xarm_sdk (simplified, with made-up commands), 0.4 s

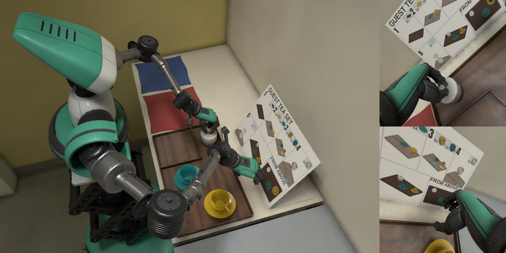R 521 -247 120, 6 10 -99, 94 -35 2, 45, tips 15 17 125, 21 77 125, 4 77 126, -13 77 122, -28 79 110. L 456 34 82, 0 0 -100, -99 17 0, 7, tips 15 -36 124, 21 -55 125, 4 -60 125, -13 -52 122, -28 -54 110. Base. Camera 191 -834 1142, 13 65 -75, 96 -26 -5
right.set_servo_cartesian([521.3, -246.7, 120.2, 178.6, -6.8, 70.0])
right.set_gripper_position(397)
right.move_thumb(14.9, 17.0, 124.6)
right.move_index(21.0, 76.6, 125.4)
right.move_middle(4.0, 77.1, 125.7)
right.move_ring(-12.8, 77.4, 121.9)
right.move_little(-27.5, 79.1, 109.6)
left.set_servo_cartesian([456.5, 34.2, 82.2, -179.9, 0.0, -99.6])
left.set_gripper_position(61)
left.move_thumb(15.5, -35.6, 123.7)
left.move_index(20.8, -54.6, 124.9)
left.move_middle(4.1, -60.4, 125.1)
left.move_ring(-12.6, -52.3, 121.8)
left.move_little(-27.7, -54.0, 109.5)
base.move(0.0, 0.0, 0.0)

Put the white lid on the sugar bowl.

right.set_servo_cartesian([521.2, -246.7, 120.3, 178.6, -6.7, 70.0])
right.set_gripper_position(396)
right.move_thumb(14.8, 17.0, 124.6)
right.move_index(21.0, 75.8, 125.4)
right.move_middle(4.0, 77.4, 125.0)
right.move_ring(-12.8, 77.3, 121.9)
right.move_little(-27.5, 79.0, 109.6)
left.set_servo_cartesian([457.4, 33.9, 79.4, -179.4, 0.1, -99.6])
left.set_gripper_position(0)
left.move_thumb(15.9, -44.7, 120.8)
left.move_index(20.3, -50.4, 123.2)
left.move_middle(4.3, -55.3, 123.1)
left.move_ring(-12.2, -52.4, 121.7)
left.move_little(-27.6, -53.7, 109.5)
